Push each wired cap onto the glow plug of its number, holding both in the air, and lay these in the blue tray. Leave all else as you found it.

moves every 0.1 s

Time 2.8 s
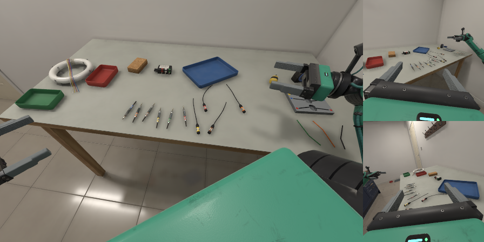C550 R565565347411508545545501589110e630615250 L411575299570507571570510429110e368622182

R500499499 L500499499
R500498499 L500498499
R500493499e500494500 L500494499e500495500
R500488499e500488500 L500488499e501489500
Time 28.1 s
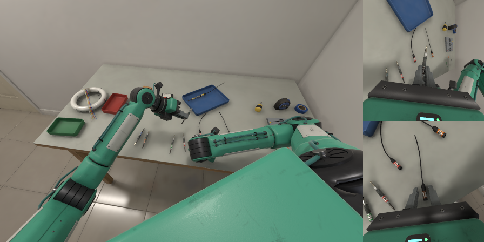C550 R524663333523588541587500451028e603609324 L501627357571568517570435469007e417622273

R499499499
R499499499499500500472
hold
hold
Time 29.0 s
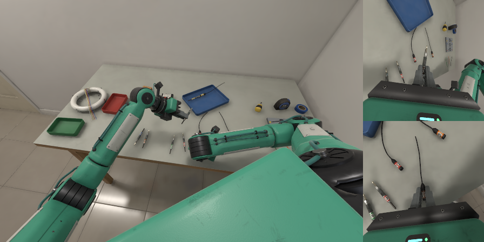C550 R524660333523589540587500451011e603608324 L501627357571568517570435469007e417622273

R499462499
R499455501501500501500
R499455506502500502500
R496461519504500507500
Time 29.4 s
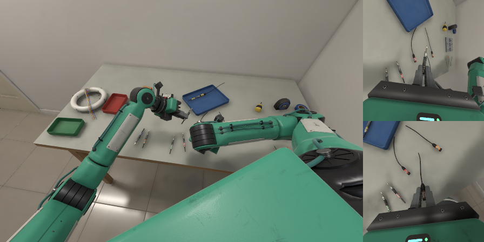C550 R524643334521589541587502451011e603603328 L501627357571568517570435469007e417622273

R493471533506499512500
R492481544507499515500
R491488549508499517500
R491492549509499518500
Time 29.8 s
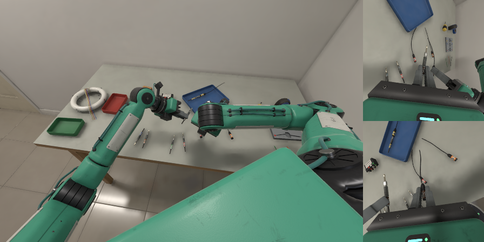C550 R520634351503587549585523453011e611594327 L501627357571568517570435469007e417622273

R491492549509499519500e523479489
R490491550509499519500e519481491
R490490550509499519500
R490491546509499518500
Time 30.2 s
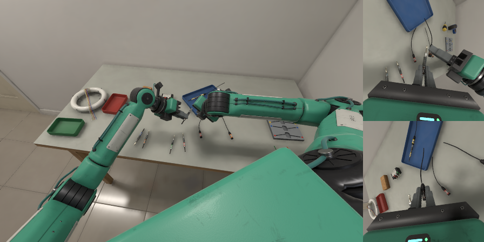C550 R517631372481579558576549458011e619587324 L501627357571568517570436469007e417622272

R490492539508499516500
R491494519506500511500
R491496500
R494498492
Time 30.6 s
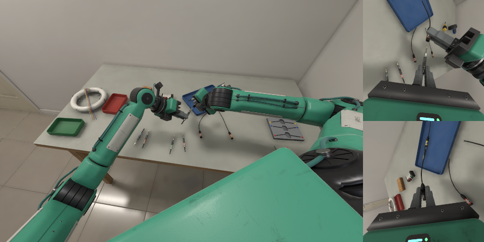C550 R513629381468570564567564463011e620587322 L501628357571568517570436469007e417622272

hold
hold
hold
hold
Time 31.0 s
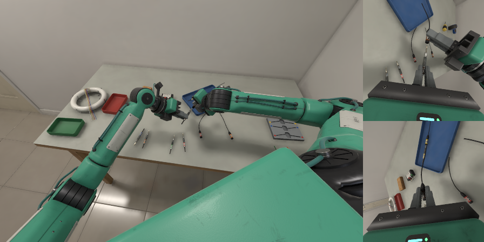C550 R512629380468570564567564463011e620587322 L501628357571568517570435469007e417622272

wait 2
R499499498
R497498497
R496496495
R496496494
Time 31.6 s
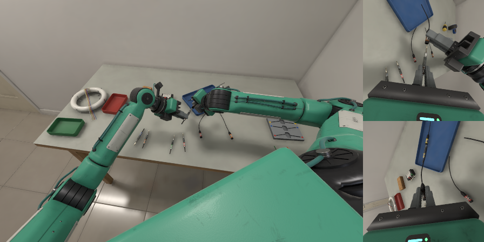C550 R511628380468570564567564463011e619587323 L501628357571568517570436469007e417622272

R496498494
R496499493
R496499491
R496498490
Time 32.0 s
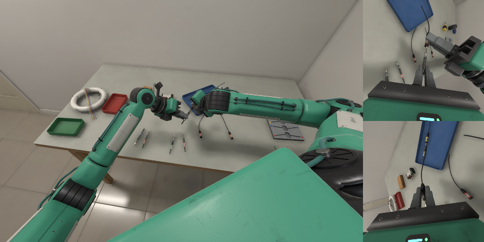C550 R510628377468570564567564463011e619588323 L501628357571568517570436469007e417622272

R495498490
R495498490
R494498490500499501500
R494498489
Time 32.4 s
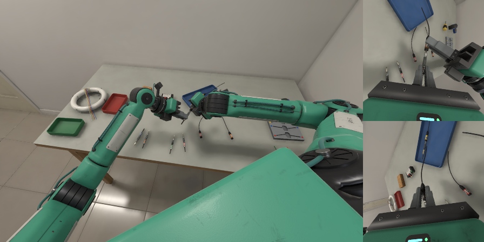C550 R509628375469570565567564463011e618590323 L501628357571569517570436469007e417622272

R494498489
R494498489
R494498489
hold
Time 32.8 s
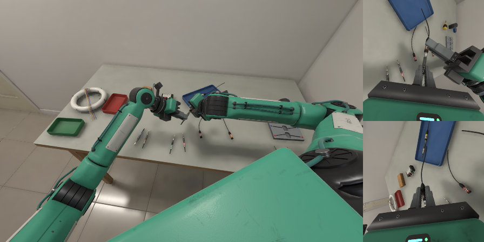C550 R508628373469569565567565463011e617591323 L501628356571569516570436469007e416622272

R495499492
R497499496
R499499499
R500498501
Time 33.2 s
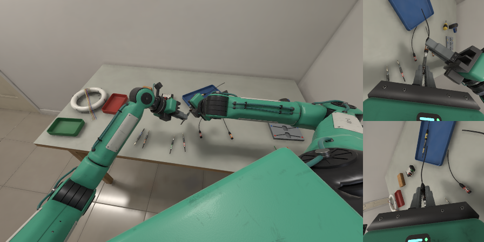C550 R508628373469569565567565463011e617590323 L501628357571569516570436469007e417622272

R501498501
R500499500
hold
R499499499
L500498499
hold
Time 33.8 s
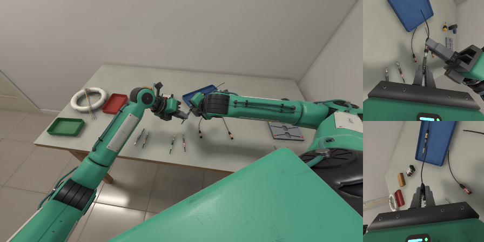C550 R508628374468570564567565463011e618590323 L501628357571569517570436469007e417622272

hold
L500498499501500499517
hold
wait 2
L498499498
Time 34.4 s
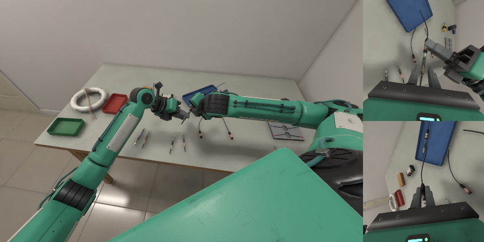C550 R508628374468570564567565463011e618590323 L501627357571568518569435469024e417622272

L496496497
R501499502499501499500 L491491496500500501500
R504499508498503497500 L486486495
R509500518496505495500 L484488494501498503500
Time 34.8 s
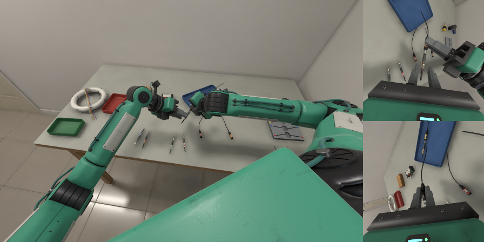C550 R509628376470571564567563461011e617590324 L498624356571569518570436469024e414621272

R514502529493508492500 L487494492502495506500
R517502537491511489500 L493502491502493509500
R519502540490512488500 L499509491502492510500
R520502541490512488500 L502513492503491511500
